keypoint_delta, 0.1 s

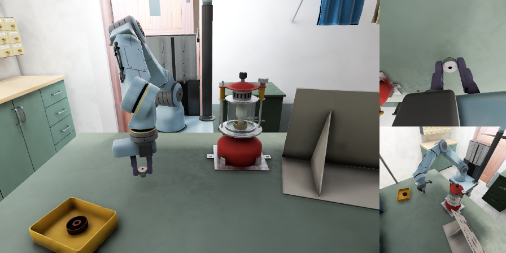R -121 351 555, 0 100 -1, -98 0 -21, 26. Base. Camera 405, -1 39 92, 100 3 0

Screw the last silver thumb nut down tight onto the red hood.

R525455519488500509515500490 B500500500
